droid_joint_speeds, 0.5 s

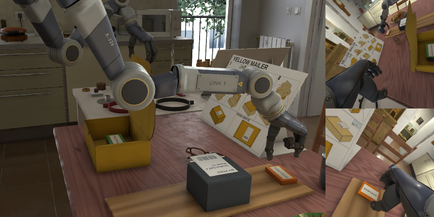R joints 11 34 9 51 -5 -48 1, 632 -350 831, 0 0 -100, 95 -32 0, 43, tips 15 7 124, 15 87 125, 6 43 74, -10 40 66, -22 39 59. L joints 24 39 -5 80 39 -107 -64, 522 259 1005, -2 3 -100, -50 87 4, 47, tips 15 -16 124, 21 -78 125, 4 -78 125, -13 -78 122, -28 -80 110. Torso joints 683. Base. Camera -99 -899 1219, 51 81 -30, 85 -53 1

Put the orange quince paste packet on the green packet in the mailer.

[0.01, 0.03, 0.00, -0.32, -0.03, 0.29, 0.04, 0.55, 0.000, 0.000, 0.000, 0.000, 0.000, 0.000, 0.000, 0.000, 0.000, 0.000, 0.000, 0.000, 0.000, 0.000, 0.000, 0.00, 0.00, 0.00, 0.00, 0.00, 0.00, 0.00, 0.51, 0.000, 0.000, 0.000, 0.000, 0.000, 0.000, 0.000, 0.000, 0.000, 0.000, 0.000, 0.000, 0.000, 0.000, 0.000, 0.000, 0.000, 0.000, 0.000]
